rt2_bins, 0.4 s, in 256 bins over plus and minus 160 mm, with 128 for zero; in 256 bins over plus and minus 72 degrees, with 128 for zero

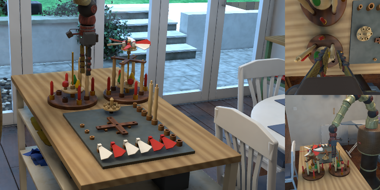R 674 195 962, 0 0 -100, -18 -98 0, 28. Base. Camera -308 -1543 1561, 56 75 -33, 81 -58 5

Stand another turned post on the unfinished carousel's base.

0 130 122 177 128 128 127 200 128 128 128
